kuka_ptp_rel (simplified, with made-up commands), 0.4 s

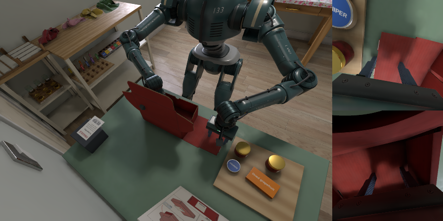R joints 82 16 -95 78 84 -81 62, 502 -41 15, 0 0 -100, 1 -100 0, 65. L joints 61 47 -64 89 74 -91 37, 498 263 15, 0 -7 -100, 0 -100 7, 60. Torso joints 389. Base. Camera 855 338 704, -43 -42 -80, -55 82 -14

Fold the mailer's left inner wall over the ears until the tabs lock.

R: PTP_REL {A1 -0.01, A2 0.09, A3 0.00, A4 0.10, A5 -0.01, A6 0.04, A7 0.01}
R: GRIP(66.0)
L: PTP_REL {A1 0.42, A2 -0.14, A3 0.18, A4 0.66, A5 0.17, A6 -0.74, A7 0.74}
L: GRIP(60.3)
